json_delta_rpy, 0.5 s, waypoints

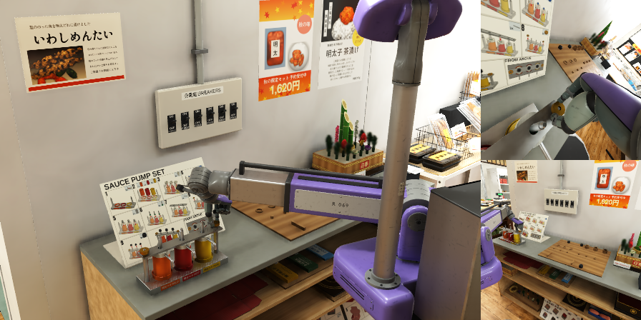R 510 431 146, 1 1 -100, 65 -76 0, 7, tips 14 27 122, 16 64 122, 7 33 70, -8 29 64, -17 31 56. Base. Camera -859 899 925, 86 -35 -36, -38 -92 0

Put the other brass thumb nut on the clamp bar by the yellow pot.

{"arm": {"position": {"x": -0.2, "y": 0.0, "z": 0.3}, "rotation": {"roll": -0.3, "pitch": 0.1, "yaw": -1.9}, "grip": 0.00, "thumb": {"thumb_x": 5.9, "thumb_y": 20.0, "thumb_z": -7.0}, "index": {"index_x": 2.6, "index_y": -18.0, "index_z": -5.0}, "middle": {"middle_x": 0.0, "middle_y": 0.0, "middle_z": -0.4}, "ring": {"ring_x": -0.8, "ring_y": -0.5, "ring_z": -1.3}, "little": {"little_x": 0.8, "little_y": -0.1, "little_z": 1.3}}, "base": {"forward": 0.0, "left": -0.1, "turn_left": 0.0}}
